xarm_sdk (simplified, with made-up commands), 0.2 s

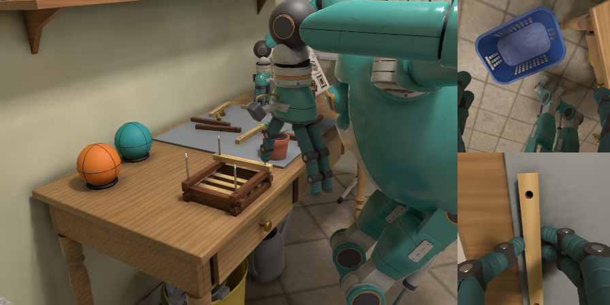R 346 -589 31, -1 -1 -100, 50 87 -1, 15, tips 0 -17 147, 12 14 148, -12 14 148. L 310 424 219, 0 0 -100, 56 -83 1, 126, tips 0 75 145, 12 -74 147, -12 -74 147. Base. Camera 359 1049 514, 8 -92 -39, -100 -7 -5
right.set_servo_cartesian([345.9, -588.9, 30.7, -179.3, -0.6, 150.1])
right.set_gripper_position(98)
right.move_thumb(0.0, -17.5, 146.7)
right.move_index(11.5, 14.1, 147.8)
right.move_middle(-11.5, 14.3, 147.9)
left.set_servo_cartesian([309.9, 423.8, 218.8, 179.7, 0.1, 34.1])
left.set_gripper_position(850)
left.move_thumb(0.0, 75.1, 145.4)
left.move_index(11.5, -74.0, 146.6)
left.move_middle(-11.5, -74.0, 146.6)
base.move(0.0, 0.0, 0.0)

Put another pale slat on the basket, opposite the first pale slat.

right.set_servo_cartesian([345.8, -589.0, 32.5, -179.3, -0.6, 150.1])
right.set_gripper_position(0)
right.move_thumb(0.0, 4.2, 136.1)
right.move_index(11.5, -1.3, 140.2)
right.move_middle(-11.5, -1.2, 140.3)
left.set_servo_cartesian([310.0, 423.6, 218.8, 179.7, 0.1, 34.1])
base.move(-0.1, -0.1, 0.0)
